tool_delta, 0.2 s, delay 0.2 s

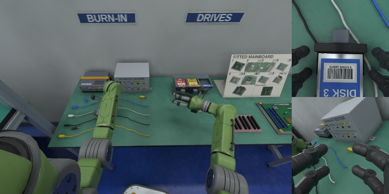R 171 557 476, -79 20 57, 59 48 65, 34, tips 19 -25 147, 18 25 147, -18 25 146, -18 -25 147. L -286 696 464, -47 88 5, 11 1 99, 87, tips 19 52 147, 18 -51 147, -18 -51 147, -18 53 146. Base. Camera 1572, 0 76 65, 100 0 0

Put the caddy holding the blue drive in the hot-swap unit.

R500500500500500500501t500499500i500500500m500501500r500500500 L515501514499466500501t500500500i500500500m500500500r500500500 B500500500
